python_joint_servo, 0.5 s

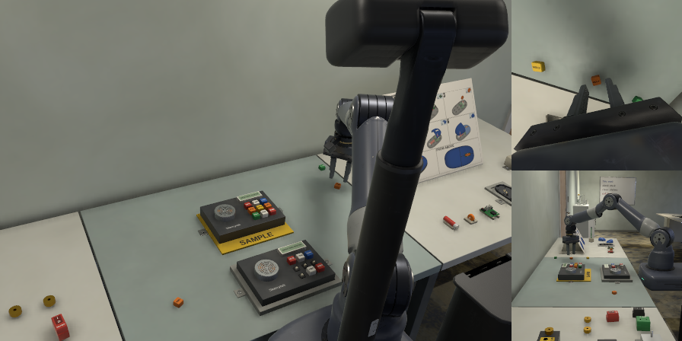R joints 32 64 44 0 72 -159, 591 -329 43, 0 0 -100, 80 61 0, 34. Torso joints 499. Base. Camera -398 534 869, 73 -42 -54, -47 -88 5
arm.servo_j([0.555, 1.118, 0.770, 0.002, 1.257, -2.777])
arm.gripper.move(0.034)
torso.move(0.499)
base.move(0.000, 0.000, 0.000)

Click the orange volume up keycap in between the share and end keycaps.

arm.servo_j([0.556, 1.140, 0.779, 0.002, 1.226, -2.777])
